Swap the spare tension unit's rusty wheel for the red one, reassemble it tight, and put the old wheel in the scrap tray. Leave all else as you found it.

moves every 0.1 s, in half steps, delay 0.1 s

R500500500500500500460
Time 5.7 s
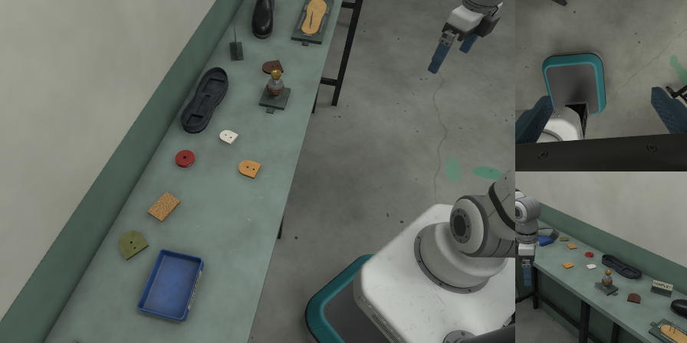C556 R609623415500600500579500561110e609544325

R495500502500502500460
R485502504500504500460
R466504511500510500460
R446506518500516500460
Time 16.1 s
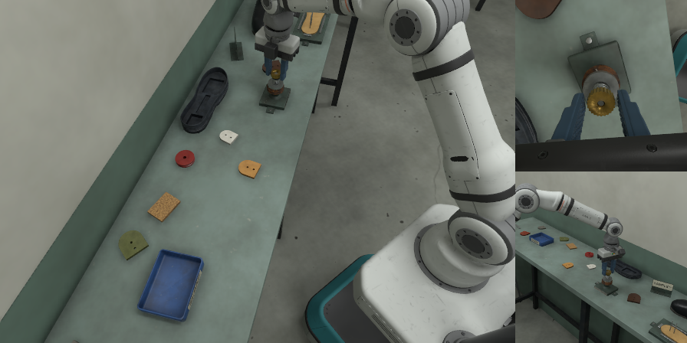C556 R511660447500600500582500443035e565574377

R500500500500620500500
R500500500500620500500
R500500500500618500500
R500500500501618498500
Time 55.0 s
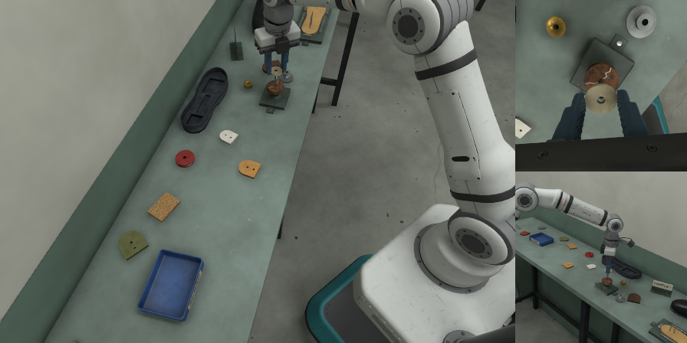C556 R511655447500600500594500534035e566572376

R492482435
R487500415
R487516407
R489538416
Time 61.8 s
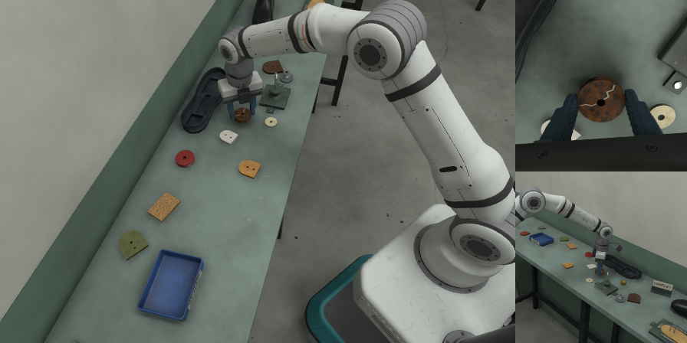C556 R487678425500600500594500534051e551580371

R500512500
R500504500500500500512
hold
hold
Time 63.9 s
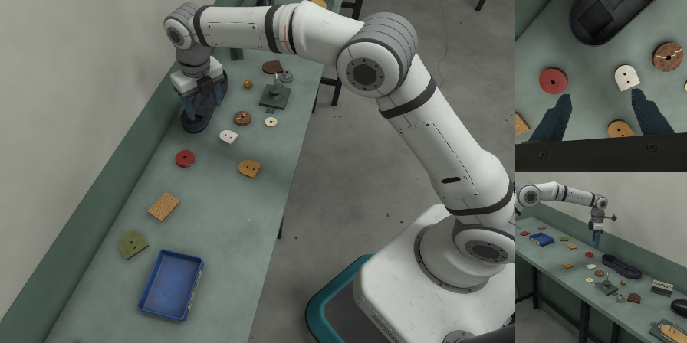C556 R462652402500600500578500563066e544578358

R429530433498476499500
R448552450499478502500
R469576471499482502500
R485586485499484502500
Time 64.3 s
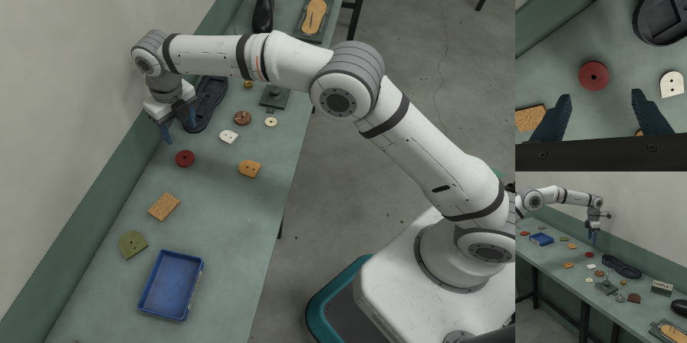C556 R449659389500600500567500574066e534586354

R497574497500490500500
R500548500500494500500
R503520499
hold
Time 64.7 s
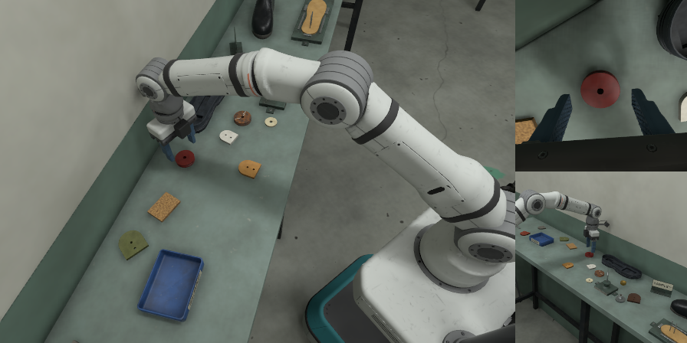C556 R448672388500600500562500579066e531590354

hold
hold
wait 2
R501510498500500500497
R502522496
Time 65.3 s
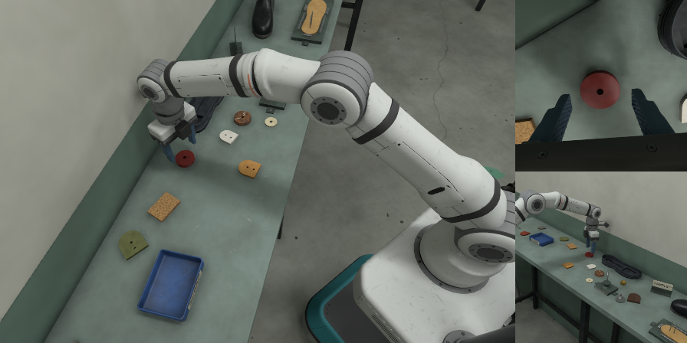C556 R448673388500600500562500579066e531590354

R502534496
R502536496
R501532498
R500522500
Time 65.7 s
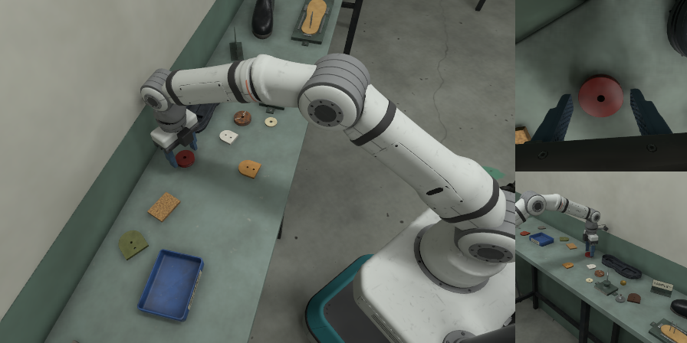C556 R448678388500600500562500579063e530592354

R502512501
hold
hold
hold
R500500500500500500484
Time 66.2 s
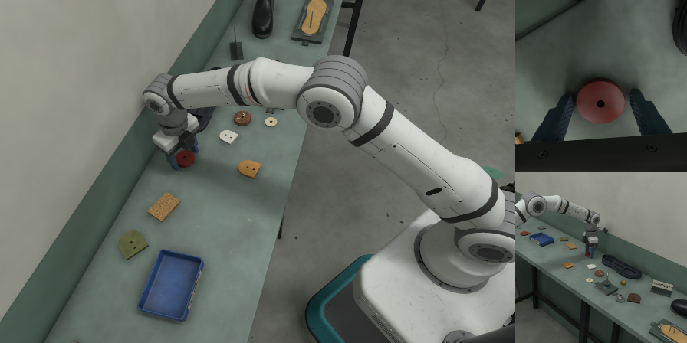C556 R449681388500600500562500579063e529593354

hold
hold
hold
hold
hold
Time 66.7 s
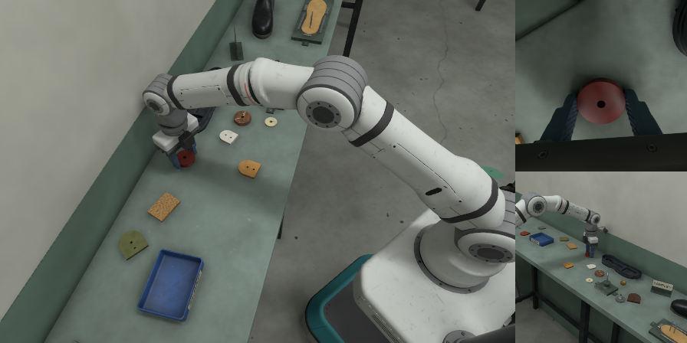C556 R449681388500600500562500579051e529593354

R500490500500500500496
R500478500
R500452500
R500424500
R502400501
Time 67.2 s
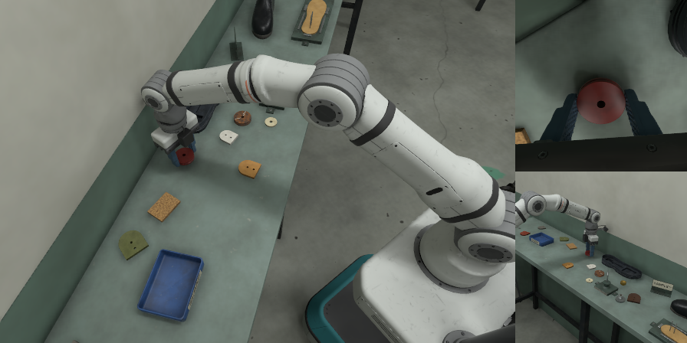C556 R449677388500600500562500579051e530591354

R505388504
R515400515500504500500
R531424529500508500500
R550454549500514500500
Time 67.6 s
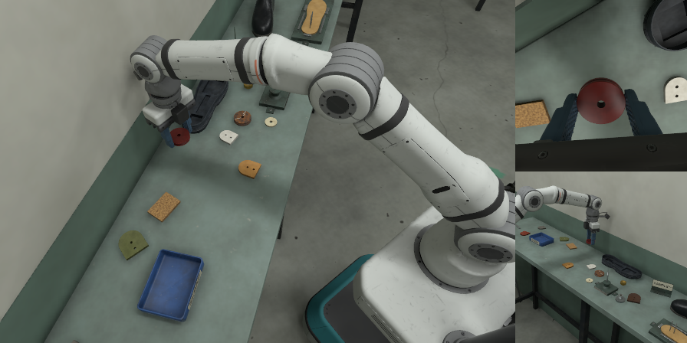C556 R450657389500600500562500578051e534585353

R569478566500518500500
R581492578500522500500
R589498581500522500500
R589498581501522498500
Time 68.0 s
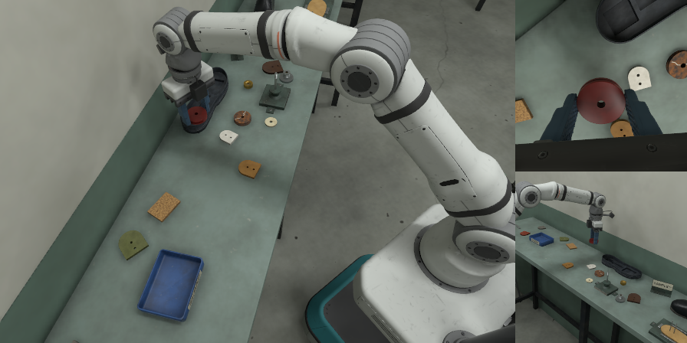C556 R462651401500600500571500570051e543578357

R589498581501522498500
R586498582500522500500
R586500582500522500500
R586498582500522500500
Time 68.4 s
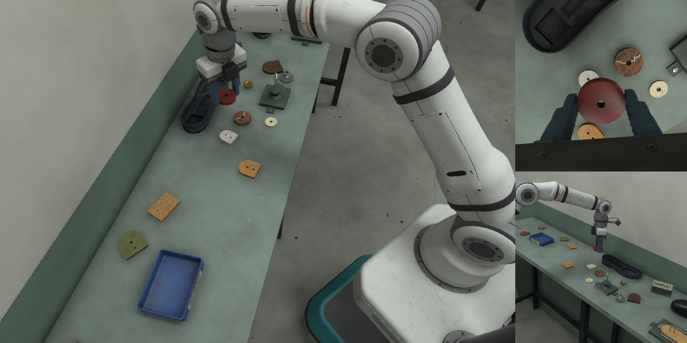C556 R480651418500600500581500559051e552573363

R586498582501522498500
R587498580501522498500
R585498580500522500500
R577500572500520500500
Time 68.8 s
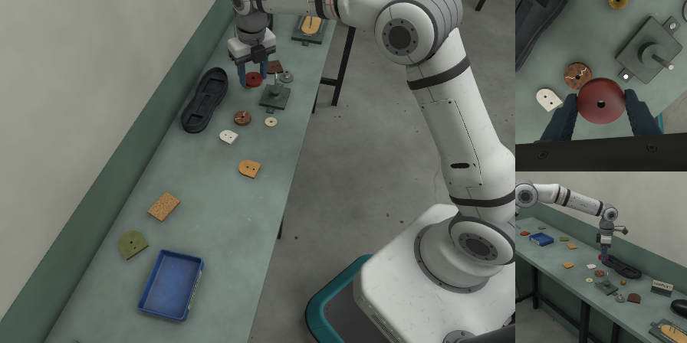C556 R497651434500600500589500545051e560571370

R563506559500516500500
R542514538501510498500
R521522521
R507520508
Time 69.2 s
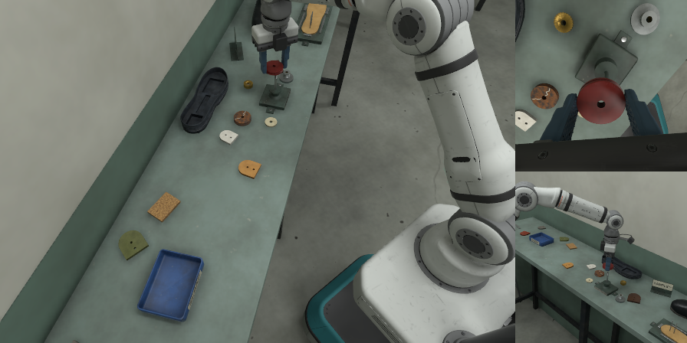C556 R510653446500600499594500535051e566572376

R502510501502502501500
hold
hold
R500500500
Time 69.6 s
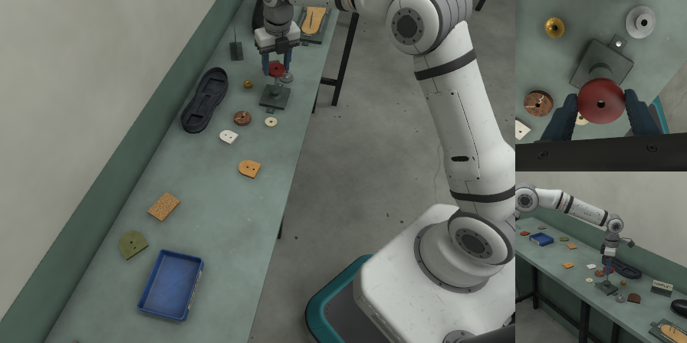C556 R511655447500600500594500534051e566573376

R500500500
hold
R500500500
R500504500
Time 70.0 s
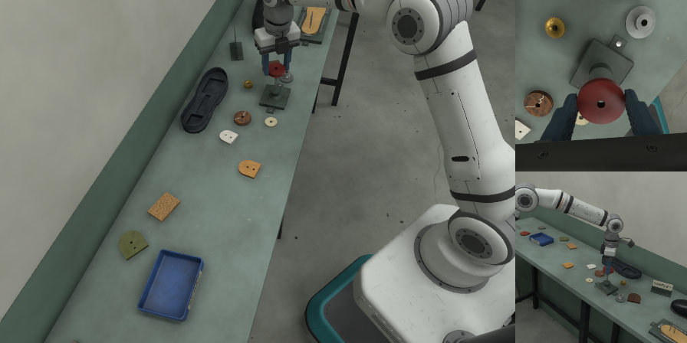C556 R511656447500600500594500534051e566573376

R502510501
R502510501
R501508498
hold
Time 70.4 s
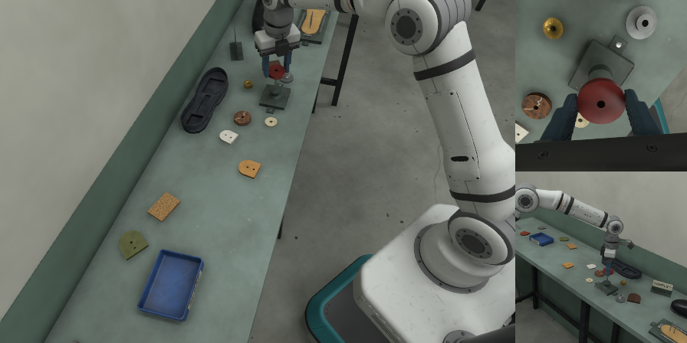C556 R511657447500600500594500534051e566573377

hold
hold
hold
R500506500
R500518500
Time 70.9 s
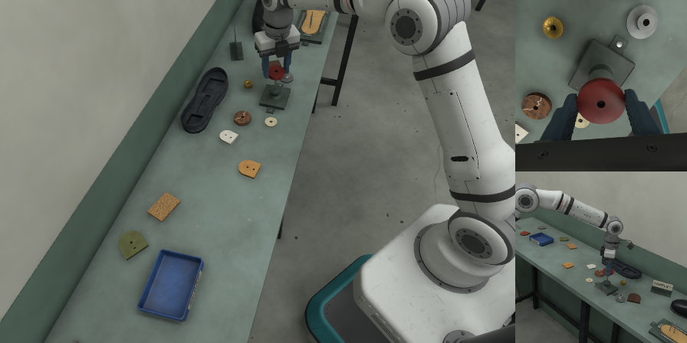C556 R511658447500600500594500534051e566573377

R502534501
R502542501
R501546498
R500542500
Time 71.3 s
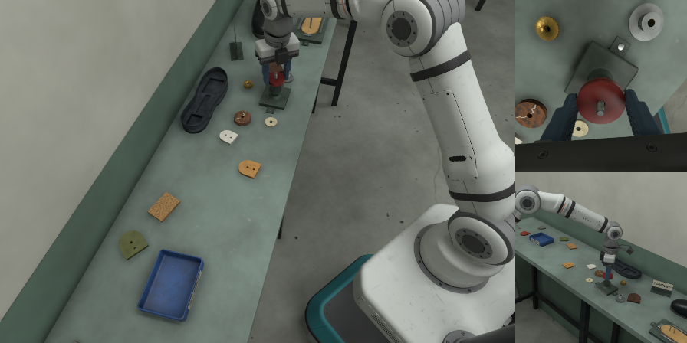C556 R511664447500600500594500534051e565575378

R500530500
R501520498
R501510498
R500506500500500500512
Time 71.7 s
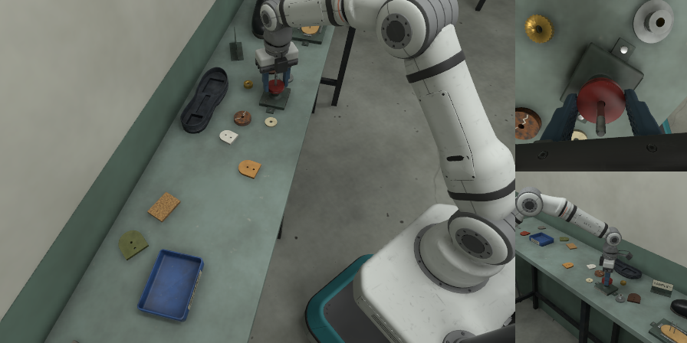C556 R511671447500600500594500534051e564577379

hold
hold
hold
hold
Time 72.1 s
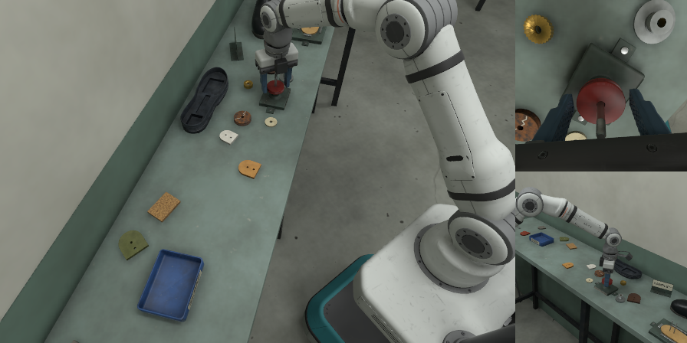C556 R511672448500600500594500534063e563577380

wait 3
R501488498
R500474500
R500448500
R500430500
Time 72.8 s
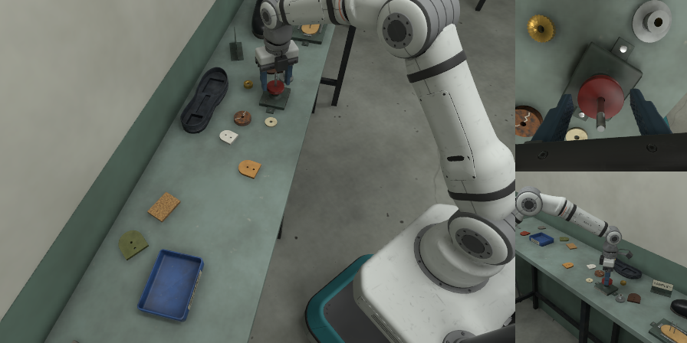C556 R511668447500600500594500534063e564576379

R499422493
R497432483500500500487
R494456460
R493478438
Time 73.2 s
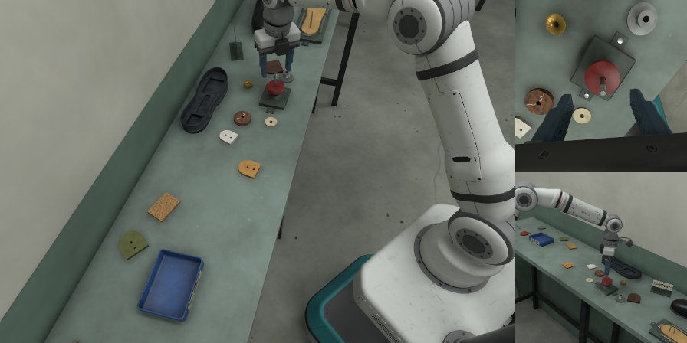C556 R511654445500600500594500534062e566572375

R490496414
R487510407
R487534415
R491556437
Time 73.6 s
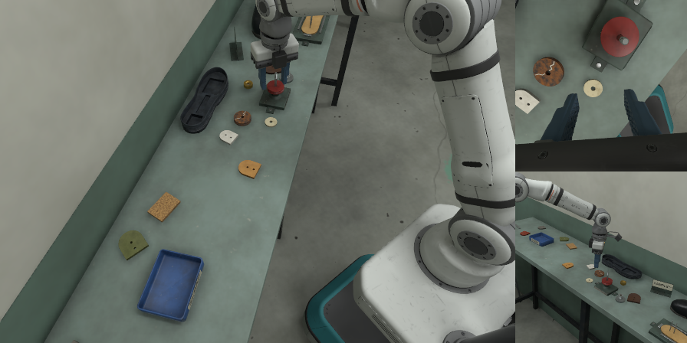C556 R509654429500600501594500534050e568565366

R495574463
R499578482
R501562494
R500540500
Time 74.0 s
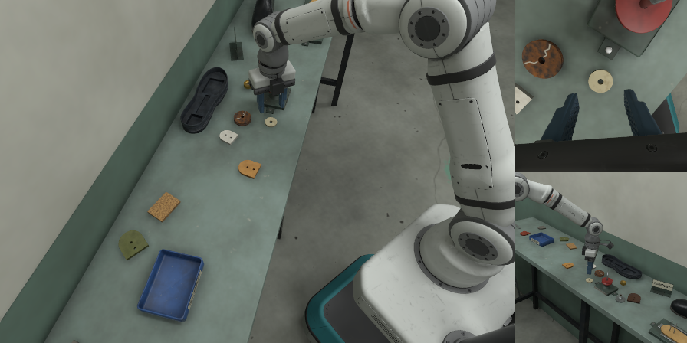C556 R508667422500600500594500534050e565565364

R500518500
hold
hold
hold
hold
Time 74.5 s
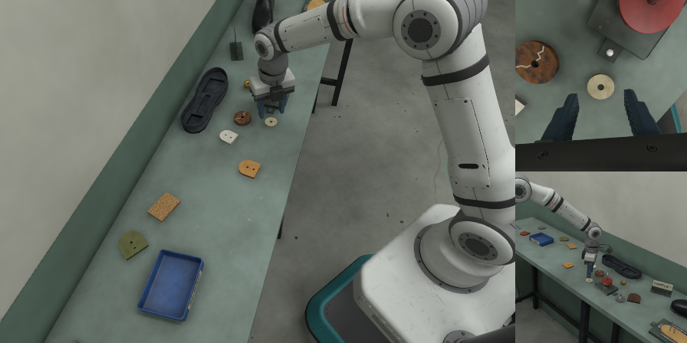C556 R508673422500600500594500534050e564566365

R500510500500500500497
R500522500
R500536500
R500538500
R501532498
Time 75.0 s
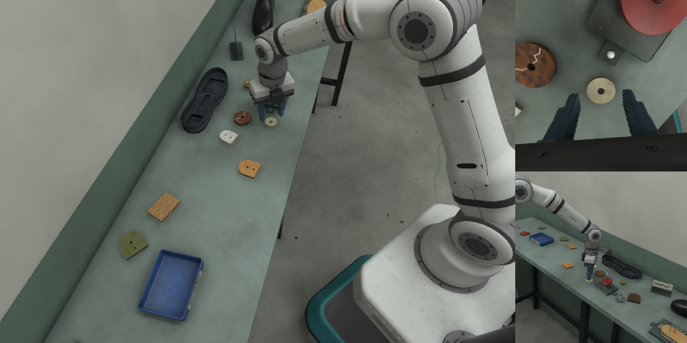C556 R507675422500600500594500534047e563568367

R500522500
R500510500
hold
hold
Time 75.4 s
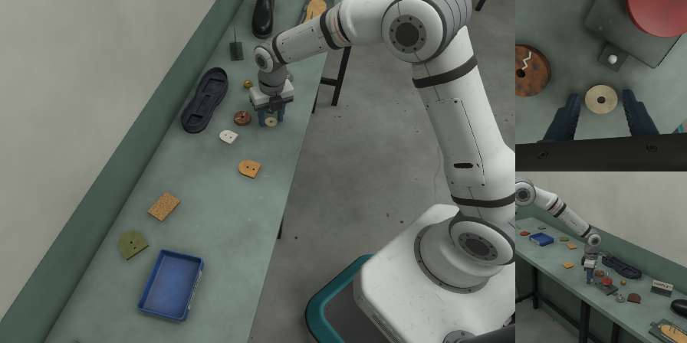C556 R507681422500600500594500534047e561570368

R500500500500498500484
hold
hold
hold
hold
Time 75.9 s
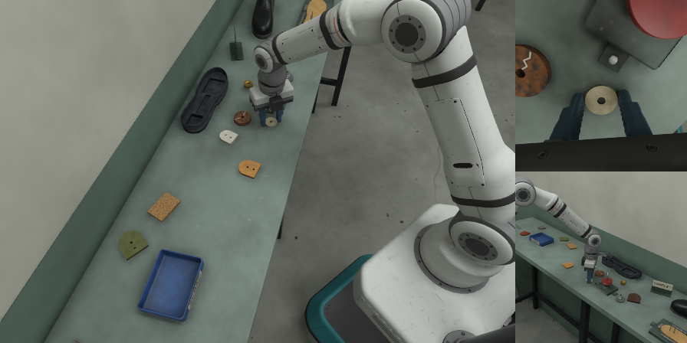C556 R507681422500600500594500534035e561570368

hold
R501496498
R501486498
R500470500
R499442502
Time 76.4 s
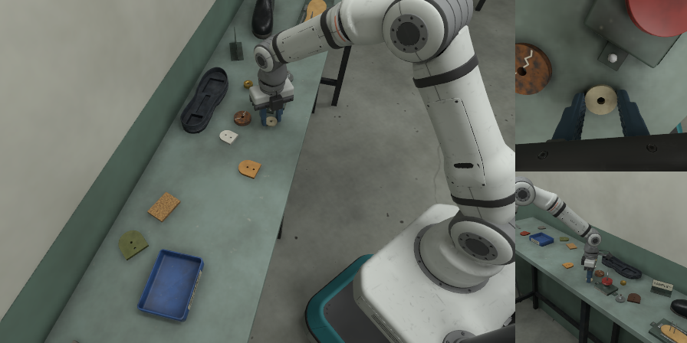C556 R508681422500600500594500534035e562569368

R501418503
R501400503
R500394509
R503410528
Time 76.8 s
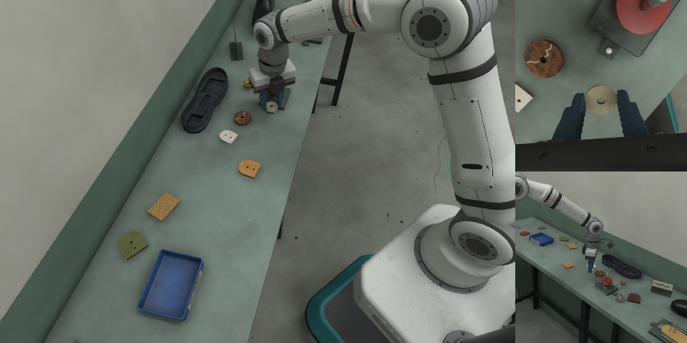C556 R508663422500600500594500534035e566565364

R508434550498502499500
R512464580
R513484598
R514502592
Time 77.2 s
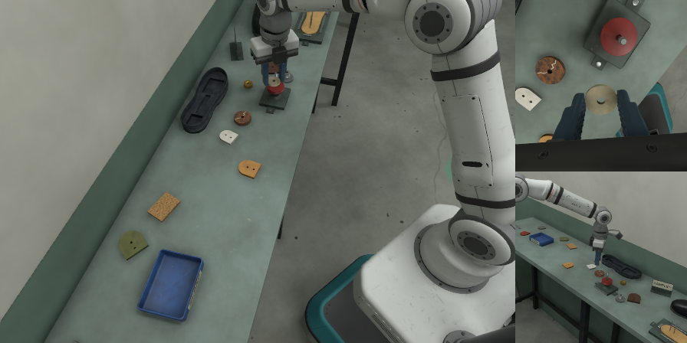C556 R509651434500600499594500534035e568565366

R511512573
R506520544
R504524521
R501518507
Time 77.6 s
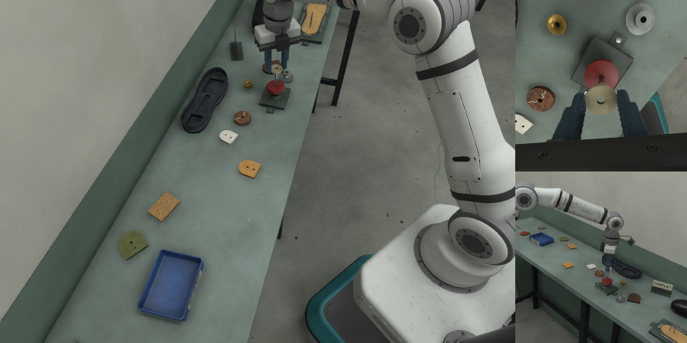C556 R511654447500600499594500534035e566572376

R500506500
hold
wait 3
R500504500
R500508500
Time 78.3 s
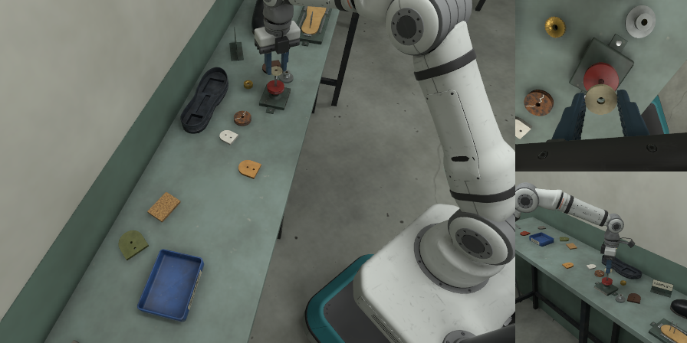C556 R511655447500600500594500534035e566573377

R503512499
R503512499
hold
R500502500
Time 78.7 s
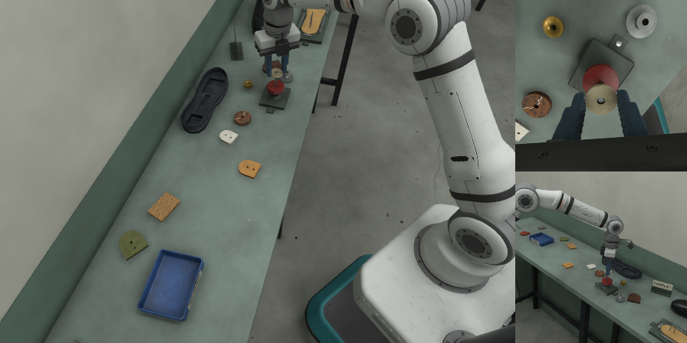C556 R511657447500600500594500534035e566573377

hold
hold
R500512500
R500524500
R500538500
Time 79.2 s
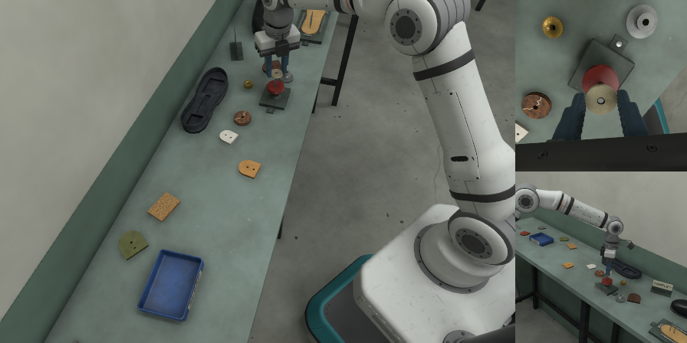C556 R511658447500600500594500534035e565574377

R500544500
R501540498
R501528498
R500512500
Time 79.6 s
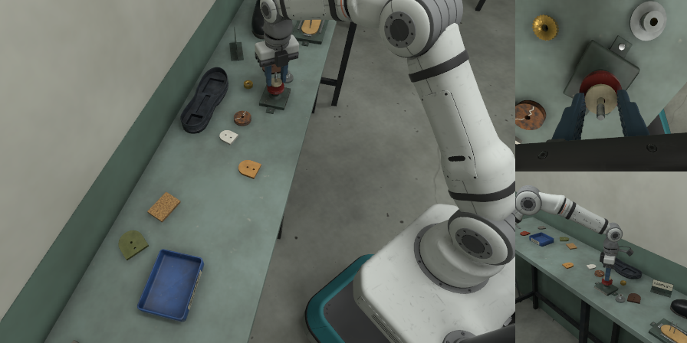C556 R511667447500600499594500534035e564576379

R500506500500500500512
hold
hold
hold
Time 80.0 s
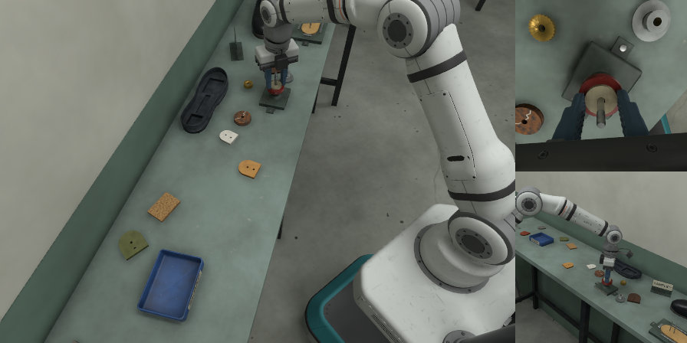C556 R511668447500600500594500534038e564576379

hold
hold
R500488500
R500472500
R500444500
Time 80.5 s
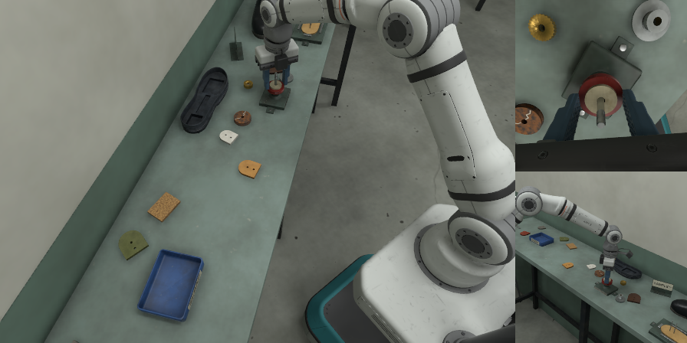C556 R511668447501600499594500534047e564576379

R501428503
R506432516
R515452535500500500513
R527476562
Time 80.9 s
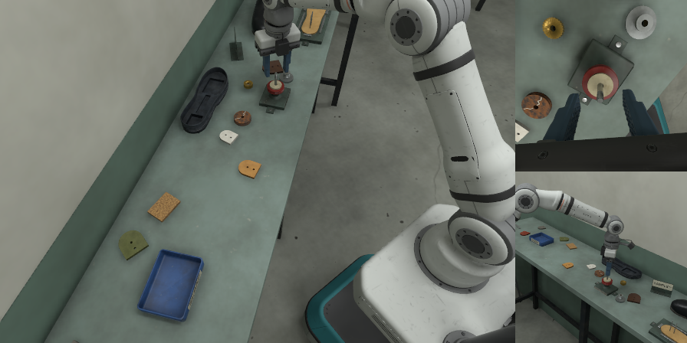C556 R512656448500600500594500534047e566573377

R535496584
R536522586
R533542578
R523562552
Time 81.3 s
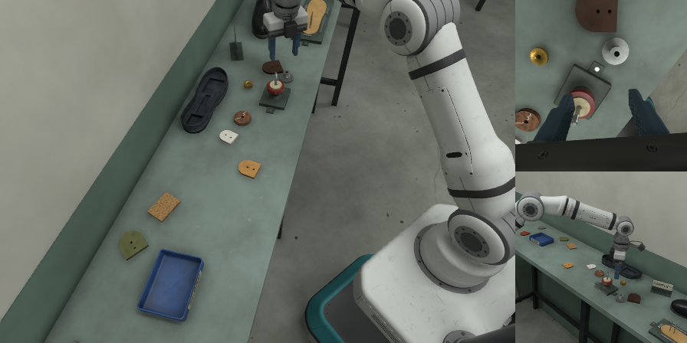C556 R518654463500600499594500534060e567581386

R515574531
R506564511
R501542503
R500518500
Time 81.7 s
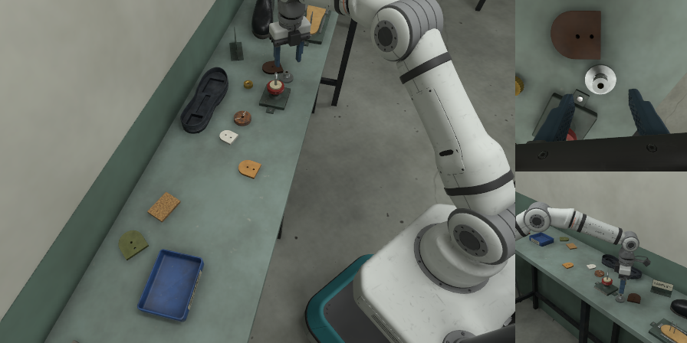C556 R521667471500600499594500534060e567589393

hold
hold
hold
hold
hold
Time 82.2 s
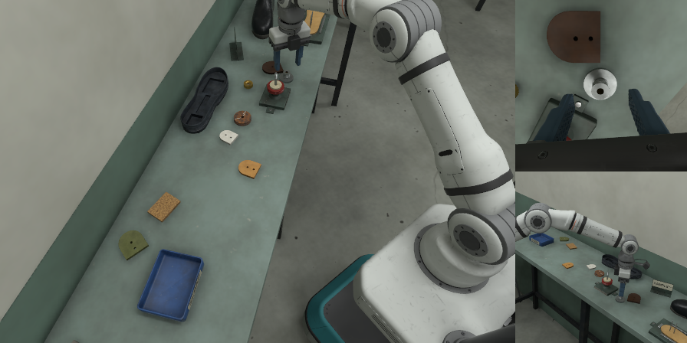C556 R521670471500600500594500534060e567589393

R498514499500500500497
R498530499
R498548499
R500550500
R501542498
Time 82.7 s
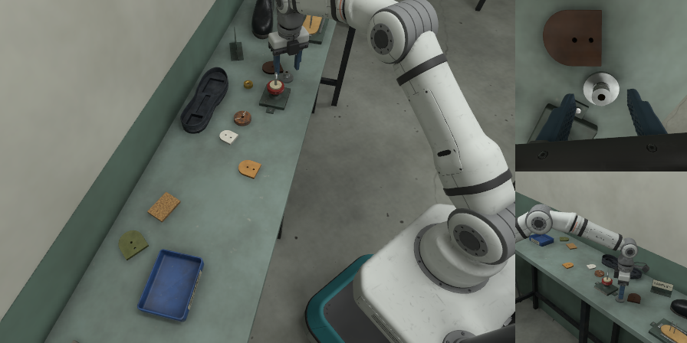C556 R521675471500600500594500534057e566591394

R501528498
R500512500
R500504500
hold
